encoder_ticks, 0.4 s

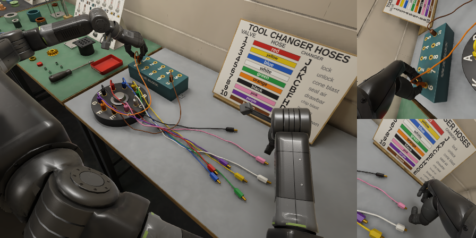R joints 45 63 -36 103 58 -71 24, 510 -366 102, 0 0 -100, 100 7 0, 18, tips 17 23 107, 17 69 108, 6 44 74, -10 41 66, -21 39 60. L joints 64 55 -59 90 72 -54 -21, 586 295 108, 27 16 -95, -69 72 -7, 7, tips 15 -33 124, 25 -54 126, 6 -56 124, -11 -43 56, -22 -42 51. Torso joints 315. Base. Camera 17 -406 645, 53 43 -73, 64 -77 0
2555,2763,1644,3217,2706,1244,2326,18,17,23,107,17,69,108,6,44,74,-10,41,66,-21,39,60,2780,2676,1380,3075,2863,1435,1805,7,15,-33,124,25,-54,126,6,-56,124,-11,-43,56,-22,-42,51,315,0,0,2048

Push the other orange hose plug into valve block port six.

2555,2762,1644,3217,2706,1244,2326,13,17,25,106,18,65,107,6,44,73,-10,41,65,-22,39,59,2779,2676,1379,3075,2862,1436,1804,0,19,-48,119,22,-45,122,6,-51,121,-11,-43,56,-22,-41,51,315,0,0,2048
